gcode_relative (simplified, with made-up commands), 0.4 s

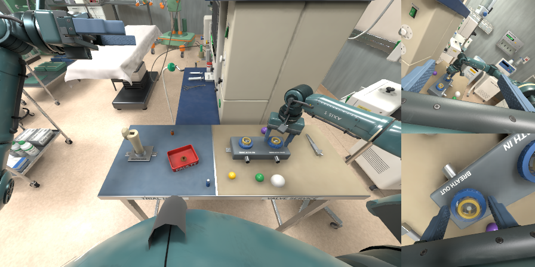R 474 -379 64, -2 -1 -100, 50 86 -2, 67. L 501 90 448, 6 -100 -7, -92 -8 39, 110. Base. Head -9 46. Camera 109 -12 537, 69 -10 -72, -15 -99 0

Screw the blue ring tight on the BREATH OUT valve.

T1 G91 G1 X-0.1 Y-0.3 Z-0.1 A0.0 B0.0 C7.6 S67.1
